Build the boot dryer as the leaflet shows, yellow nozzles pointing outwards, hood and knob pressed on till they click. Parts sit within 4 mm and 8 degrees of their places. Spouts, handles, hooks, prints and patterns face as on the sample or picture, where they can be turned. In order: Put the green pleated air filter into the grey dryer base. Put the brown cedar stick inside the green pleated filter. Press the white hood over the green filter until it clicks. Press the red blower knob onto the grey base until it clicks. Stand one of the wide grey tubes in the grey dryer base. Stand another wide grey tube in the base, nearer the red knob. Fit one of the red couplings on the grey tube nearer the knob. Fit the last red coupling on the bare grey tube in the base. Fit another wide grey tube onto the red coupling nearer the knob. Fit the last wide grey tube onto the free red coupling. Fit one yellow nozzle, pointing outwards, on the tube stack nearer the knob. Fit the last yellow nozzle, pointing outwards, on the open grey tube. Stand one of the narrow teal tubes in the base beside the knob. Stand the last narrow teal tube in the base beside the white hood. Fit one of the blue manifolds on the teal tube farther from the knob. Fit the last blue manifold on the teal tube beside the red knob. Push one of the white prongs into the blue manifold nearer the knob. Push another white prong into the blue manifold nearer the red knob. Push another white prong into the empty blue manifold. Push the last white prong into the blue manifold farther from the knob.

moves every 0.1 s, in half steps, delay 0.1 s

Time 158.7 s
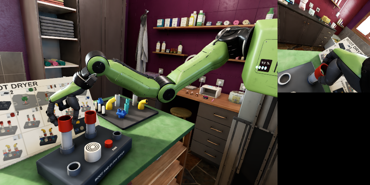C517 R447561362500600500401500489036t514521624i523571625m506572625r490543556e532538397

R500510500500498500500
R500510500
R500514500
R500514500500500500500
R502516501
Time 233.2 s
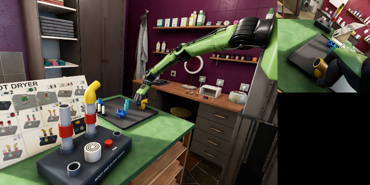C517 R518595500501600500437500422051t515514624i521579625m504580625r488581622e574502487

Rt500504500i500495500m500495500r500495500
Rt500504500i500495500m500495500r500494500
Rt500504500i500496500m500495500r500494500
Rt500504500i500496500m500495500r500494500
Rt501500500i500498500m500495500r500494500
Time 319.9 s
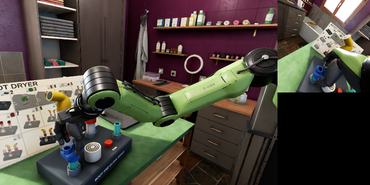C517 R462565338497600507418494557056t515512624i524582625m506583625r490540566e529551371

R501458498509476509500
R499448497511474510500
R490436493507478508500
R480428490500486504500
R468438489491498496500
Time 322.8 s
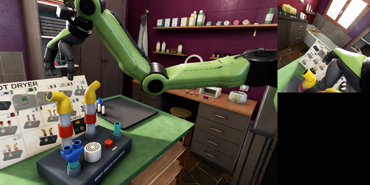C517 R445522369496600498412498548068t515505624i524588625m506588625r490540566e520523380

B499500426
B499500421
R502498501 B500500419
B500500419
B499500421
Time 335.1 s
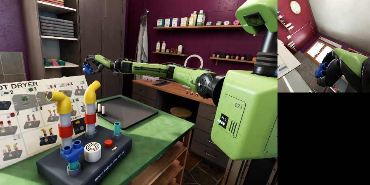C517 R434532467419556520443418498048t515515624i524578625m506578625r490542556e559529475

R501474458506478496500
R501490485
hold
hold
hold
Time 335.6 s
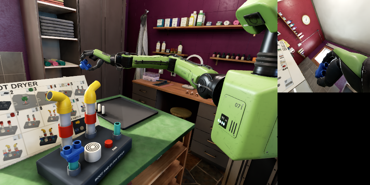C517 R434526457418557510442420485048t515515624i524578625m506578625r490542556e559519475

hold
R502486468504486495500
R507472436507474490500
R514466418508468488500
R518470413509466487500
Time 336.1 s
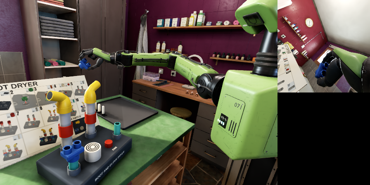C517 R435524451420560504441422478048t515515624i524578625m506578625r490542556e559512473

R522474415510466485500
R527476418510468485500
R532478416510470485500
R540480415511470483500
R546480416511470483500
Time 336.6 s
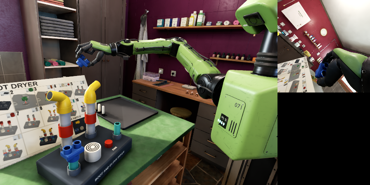C517 R441517428430570487441433454048t515515624i524578625m506578625r490542556e558493467

R553480419511470481500
R560484423512470479500
R566488425512472479500
R571494428512474479500
R576502432515476478500
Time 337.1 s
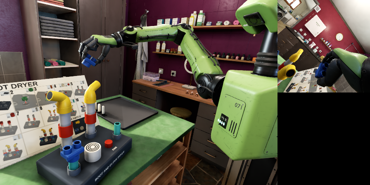C517 R456514406448583479446450433048t515515624i524578625m506578625r490542556e561477457

R576516440516476477500
R574530445516478477500
R565550454517480475500
R556568463517482475500
R543586472517484475500
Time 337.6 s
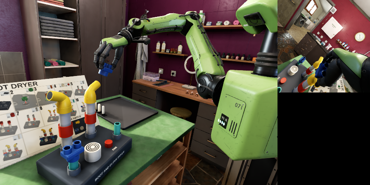C517 R476520391471594484453471416048t515515624i524578625m506578625r490542556e564467448

R535598479516486477500
R527602486515488478500
R522600491512490479500
R516592495511492483500
R513582497509494487500
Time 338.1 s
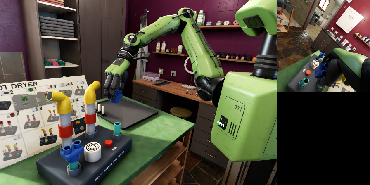C517 R486545386493600495460493409048t515515624i524578625m506578625r490542556e554466441

R507568499506496492500
R504554500504500497500t501526494m500488497r500501500
R502540501
R502526501500504500500e482508505
R500514500
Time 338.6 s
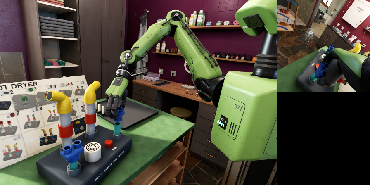C517 R488562386500600500462500407048t514515624i524578625m506579625r490543556e543470440

hold
hold
hold
Rt502530493i498485498m499486497
R498500499500508496500t503533491i498483497m499485496
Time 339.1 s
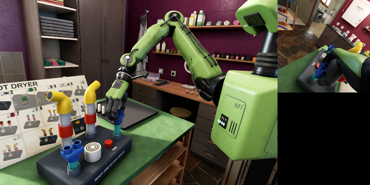C517 R488564386500600500461500408048t514515624i524578625m507579625r490543556e542470440

R496502500497514492500m499484496
R496506498499512493500m500484496
R500508500499506497500
R501510498
R500510500500502500500e495506502
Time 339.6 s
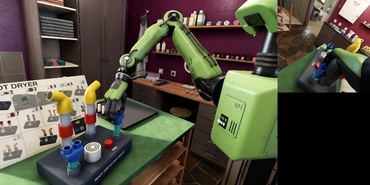C517 R488565386504600499454501411048t514516624i523578625m506579625r490543556e541471439

R500508500
R500508500500502500500
R501512498500504500500
R500512500
R500514500500502500500
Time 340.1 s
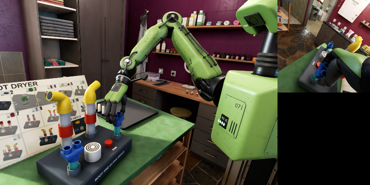C517 R488568386504600499452501412048t514516624i524578625m506579625r490543556e540472440

R500514500500502500500
R500516500
R502516501499500502500
R502516501
R500512500501500503500
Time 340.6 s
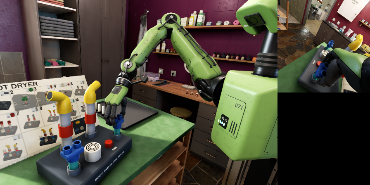C517 R488570386503600498451500413048t514516624i524578625m506579625r490543556e539473440

R500508500500500500500
R500504500
hold
R500504500501500498500
R500504500
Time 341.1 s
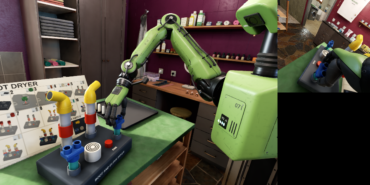C517 R488570386503600498451500413048t514516624i524578625m506579625r490543556e539473440

hold
Rt502525495i499487498m499488497
R500502500t501509499i500496499m500496499
Rt500499500i500501500m500501500
Rt500498500i500502500m500502500
Rt500497500i500503500m500503500
R500500500t500497500i500504500m500504500
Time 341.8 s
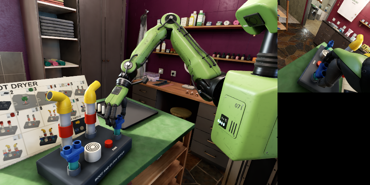C517 R488571386503600499451500413052t514513624i524580625m506580625r490543556e539473440

Rt500492500i500507500m500507500r500498504
Rt500495500i500504500m500504500r500499505
Rr500499505
R500496500t501500500m500499500r500499506
R500480500500496500500
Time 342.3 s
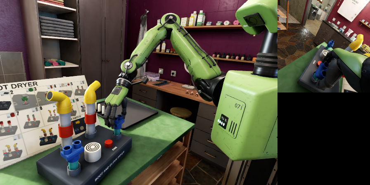C517 R488571386503600499451500413064t514507624i524586625m506587625r490542560e539473440

R500460500500490500500r500499504
R501438498500490500500t500501500
R500422500500492500500
R494408504
R489400508499500502500
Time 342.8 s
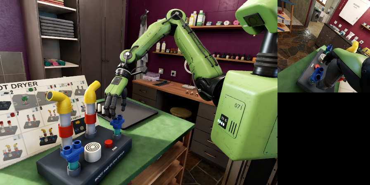C517 R488558386503600499456500410063t515507624i524586625m506586625r490540566e545468439

R483398516498502504500
R476402526496502505500
R467408540
R460414549498502504500
R453422555498504504500
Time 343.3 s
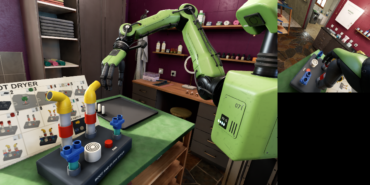C517 R482532391500600497456497410063t515508624i524586625m506586625r490540566e555463438

R449430558498508504500
R447440563499512502500
R442450568500516500500
R439462570501518498500
R436474571503518499500
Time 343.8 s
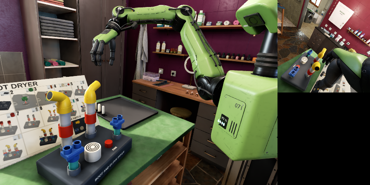C517 R469515408498600495448495414063t515508624i524586625m506586625r490540566e551464439

R436488576502520501500
R438500581502522501500
R443514588500522500500
R450526589500522500500
R454538589502522501500
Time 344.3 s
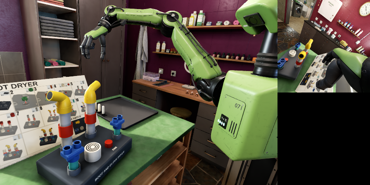C517 R454512429498600496434496425063t515508624i524586625m506586625r490540566e539472439

R459544587502524501500
R467552586503524499500
R472558584503526499500
R476564582503526499500
R482570578503526499500
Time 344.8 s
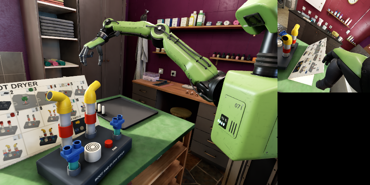C517 R444525452498600497419496441063t515508624i524586625m506586625r490540566e529485444

R487576572503524499500
R490580566504524497500
R492588556504522497500
R494594544503520499500
R498600528503516499500
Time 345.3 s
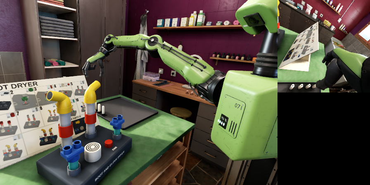C517 R441546471500600499408499461063t515508624i524586625m506586625r490540566e526497449

R501600516501514498500
R502594505500514500500
R500584500502514501500
R500572500502514501500
R500558500500514500500
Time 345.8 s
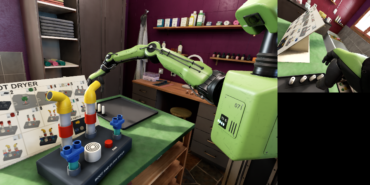C517 R441571475500600500404500473063t515508624i524586625m506586625r490540566e526504453

R501542498500512500500
R499528497500510500500
R498514499
hold
hold
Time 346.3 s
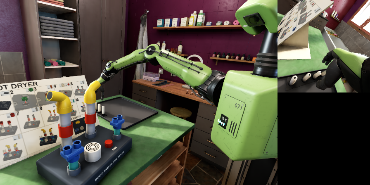C517 R441581475500600500401500483063t515508624i524586625m506586625r490540566e526507454

hold
Rt500509500i500491500m500492500
Rt500513500i500488500m500488500
Rt500512500i500488500m500488500
Rt500510500i500490500m500490500
Rt500505499i500497499m500497499
Rt500499500i500498500m500497500
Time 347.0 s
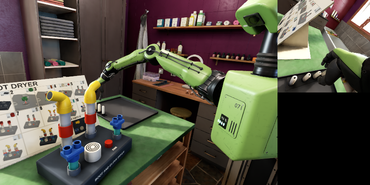C517 R441581475500600500401500483037t515521624i524572625m506572625r490540566e526507454

Rt500499500m500499500
Rt501511498i499493499m500493498r500500499
Rt500502500i500498500m500499500r500500501
Rt500506499i500497499m500497499r500500499
Rt501513497i499493499m500493499r500500497
Rt500502500i500499500m500499500r499500500
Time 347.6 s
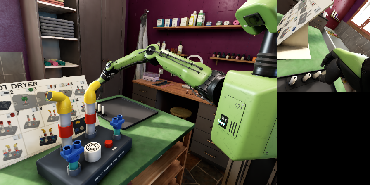C517 R441581475500600500401500483025t515527623i524567625m506567624r490540566e526507454

Rt500494501i500503501m500504501r500500501
Rt499490503r500500502
hold
hold
R498510499500506500500
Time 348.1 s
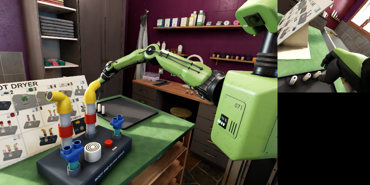C517 R441581475500600500401500483028t515525625i523568625m506569625r490540566e526507454

R498524499500510500500
R499532497500512500500
R499532497500512500500
R500526500500512500500
R500522500500510500500
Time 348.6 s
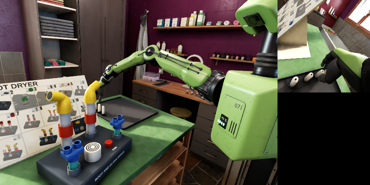C517 R441587475500600500400500491029t515525625i523568625m506569625r490540566e525508453

R500518500500508500500
R500512500
R500506500500502500500
hold
hold
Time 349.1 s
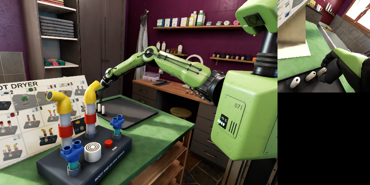C517 R441591475500600500400500497029t515525625i523568625m506569625r490540566e524510453

hold
R501500498t500508499i500496500m500496500
R499500497
Ri500496500m500496500
Rt500504500i500496500m500496500
Ri500496500m500496500
